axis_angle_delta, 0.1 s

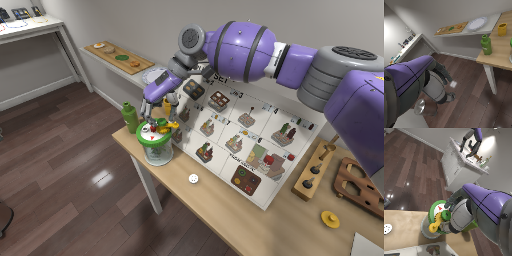R 484 -9 1072, -6 4 -100, -15 99 5, 36, tips 15 21 124, 24 72 125, 6 72 125, -10 40 65. L 392 332 1153, 0 0 -100, -100 -9 0, 28, tips 15 -25 124, 24 -68 125, 6 -68 125, -10 -41 66. Base. Head -12 46. Camera 104 -17 1418, 68 -14 -72, -21 -98 0

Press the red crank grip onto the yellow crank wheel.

right position: 0.0 0.1 -0.1; rotation: -0.02 0.00 1.00 27.5; gripper: 3.6; thumb: 0.0 0.0 0.0; ring: 0.0 0.0 0.0
left position: 0.0 0.0 0.0; rotation: -0.95 0.30 -0.12 0.1; gripper: 2.8; thumb: 0.0 0.0 0.0; index: 0.1 0.0 0.0; middle: 0.0 0.0 0.0; ring: 0.0 0.0 0.0
base: 0.0 0.0 0.0
